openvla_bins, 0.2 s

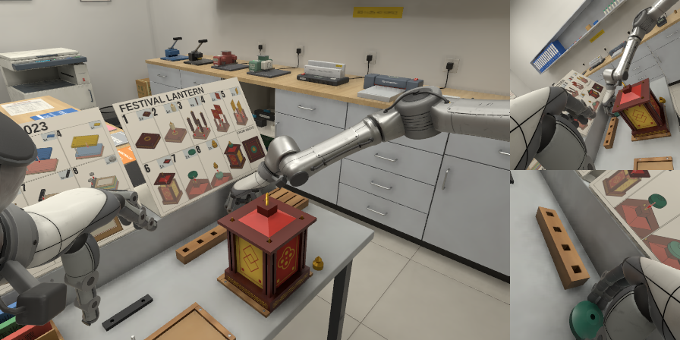R -27 140 989, 1 89 45, -99 -4 10, 47, tips 13 18 134, 26 81 136, 7 80 135, -11 43 71. L -160 113 406, 9 69 72, -21 72 -66, 104, tips 9 10 133, 25 -112 135, 6 -113 135, -11 -113 131. Base. Camera 584, -2 -89 -45

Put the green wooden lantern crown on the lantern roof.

128 126 127 128 128 128 74 129 131 127 127 127 127 128 127 127 128 128 126 128 128 128 128 128 128 255 128 128 128 128 128 128 128 128 128 128 128 128 128 128 128
